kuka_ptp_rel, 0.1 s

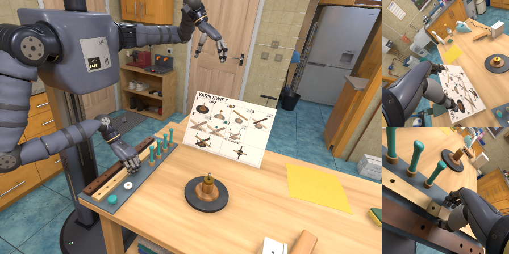R joints 0 28 -69 122 -25 -84 73, 282 -57 32, 0 0 -100, 100 -1 0, 45, tips 15 17 124, 21 76 125, 4 77 125, -12 77 122, -27 79 109. L joints 89 64 -57 122 76 -97 53, 478 263 478, 0 0 -100, -100 0 0, 96, tips 15 12 123, 21 -106 124, 4 -106 125, -13 -107 122, -28 -104 102. Torso joints 883. Base. Camera 752 -606 648, -31 81 -50, 91 40 8

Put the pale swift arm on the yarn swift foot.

R: PTP_REL {A1 -0.10, A2 0.05, A3 -0.05, A4 -0.04, A5 -0.10, A6 0.08, A7 0.09}
R: GRIP(47.5)
L: PTP_REL {A1 -0.02, A2 -0.03, A3 -0.03, A4 -0.06, A5 -0.03, A6 0.02, A7 -0.03}
